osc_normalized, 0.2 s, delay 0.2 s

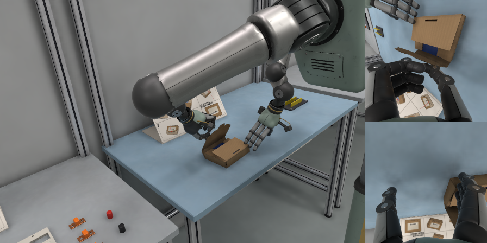R 364 -50 37, 34 11 -93, -11 99 8, 126, tips 0 -75 145, 23 74 147, 0 74 146, -23 73 147. L 461 163 111, 6 -66 -75, -6 74 -67, 0, tips 0 0 145, 23 -11 108, 0 -12 109, -23 -11 109. Base. Camera -286 848 649, 72 -55 -42, -64 -77 -9

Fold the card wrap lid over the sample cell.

[0.000, 0.000, 0.000, 0.000, 0.000, 0.000, -1.00, 0.000, 0.000, 0.000, 0.000, 0.000, 0.000, 0.000, 0.000, 0.000, 0.000, 0.000, 0.000, -0.004, 0.000, -0.001, 0.000, 0.000, 0.000, 0.99, 0.000, 0.000, 0.000, 0.000, 0.000, 0.000, 0.000, 0.000, 0.000, 0.000, 0.000, 0.000, 0.000, 0.000, 0.000]
